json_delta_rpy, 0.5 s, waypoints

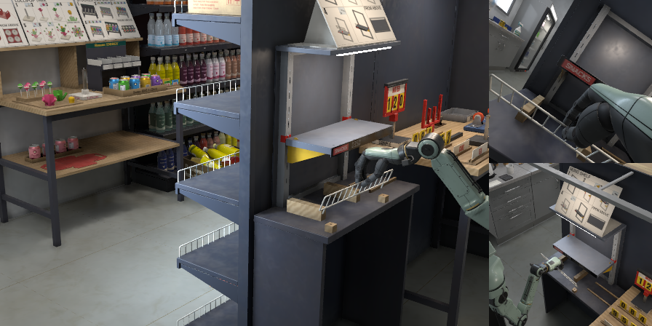R 90 581 127, 4 45 -89, 24 86 44, 1, tips 19 44 149, 27 63 150, 5 64 149, -16 62 146. Base. Camera -1874 183 755, 88 37 -28, 39 -92 1

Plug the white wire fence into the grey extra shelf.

{"arm": {"position": {"x": -0.3, "y": 0.4, "z": 69.0}, "grip": 0.00, "thumb": {"thumb_x": 0.9, "thumb_y": 12.6, "thumb_z": -3.7}, "index": {"index_x": -0.5, "index_y": -7.7, "index_z": -3.0}, "middle": {"middle_x": 0.1, "middle_y": -1.1, "middle_z": -0.5}, "ring": {"ring_x": 0.2, "ring_y": -1.7, "ring_z": -0.7}}}
